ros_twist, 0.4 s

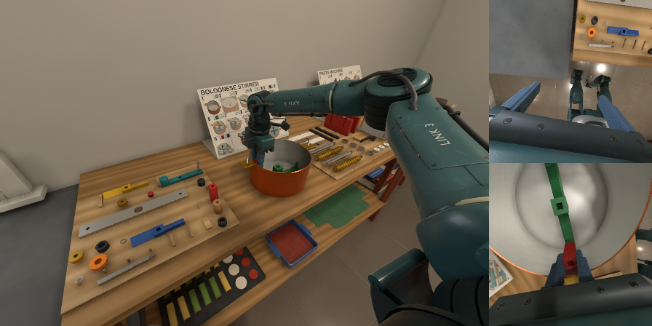R 568 -290 94, -1 0 -100, -100 -3 1, 21. L 291 248 310, 0 0 -100, 0 -100 0, 110. Base. Head -24 36. Camera 109 -36 477, 74 -33 -59, -41 -91 0

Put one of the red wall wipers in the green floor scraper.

right_twist: {linear: {x: 0.000, y: 0.000, z: -0.026}, angular: {x: 0.00, y: 0.00, z: 0.00}}
right_gripper: {position: 0.011}
left_twist: {linear: {x: 0.000, y: 0.000, z: 0.000}, angular: {x: 0.00, y: 0.00, z: 0.00}}
left_gripper: {position: 0.110}
cmd_vel: {linear: {x: 0.000, y: 0.000}, angular: {z: 0.000}}
head: {pan: 0.00, tilt: 0.00}
